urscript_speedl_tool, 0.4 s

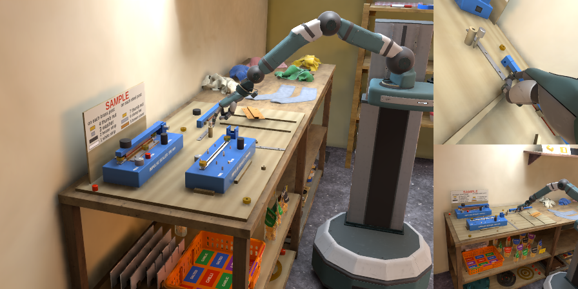R 54 679 1965, 0 100 0, -100 0 1, 0, tips 33 78 95, 29 110 121, 5 40 64. Base. Camera 701, 0 37 93, 100 -1 0

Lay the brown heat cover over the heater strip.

speedl(in_tool([0.058, 0.023, -0.002, 0.00, -0.01, -0.09]), a=5)
rq_move(255)
set_thumb([0.000, 0.000, 0.000])
set_index([0.000, 0.000, 0.000])
set_middle([0.000, 0.000, 0.000])
set_base([0.000, 0.000, 0.000])
